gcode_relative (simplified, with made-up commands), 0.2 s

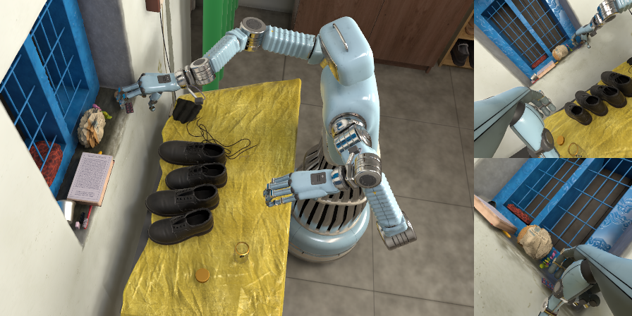R 801 101 993, 39 11 -91, 88 26 41, 85, tips 16 37 127, 26 139 127, 7 138 127, -10 63 72, -20 61 62. L 307 427 1048, 0 0 -100, -100 0 0, 108, tips 16 -23 126, 25 -155 127, 7 -155 127, -11 -156 122, -28 -156 103. Camera 518 1062 2195, -4 -55 -84, -100 -4 7

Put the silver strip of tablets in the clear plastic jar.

T1 G91 G1 X1.0 Y1.6 Z-1.8 A1.1 B-3.5 C0.1 S83.2
T1 M100 (thumb) 0.1 -3.5 -0.6
T1 M100 (index) 0.0 -1.6 0.0
T1 M100 (middle) 0.0 -1.4 0.0
T1 M100 (ring) 0.2 0.1 -1.0
T2 G91 G1 X-0.1 Y0.0 Z0.0
